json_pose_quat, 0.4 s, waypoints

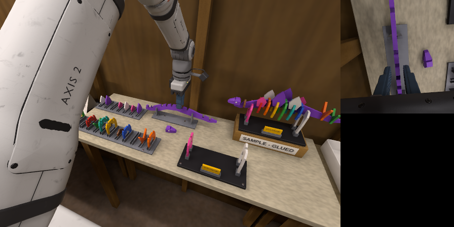R 652 -10 87, 0 0 -100, -100 0 0, 22. Base. Camera 109 -178 471, 74 29 -61, 37 -93 1
{"arm": {"position": [0.652, -0.010, 0.087], "rotation": [0.001, 0.707, -0.707, 0.001], "gripper": 0.022}, "base": [0.000, 0.000, 0.000]}

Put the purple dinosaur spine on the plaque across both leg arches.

{"arm": {"position": [0.652, -0.009, 0.063], "rotation": [0.002, 0.709, -0.706, 0.001]}}
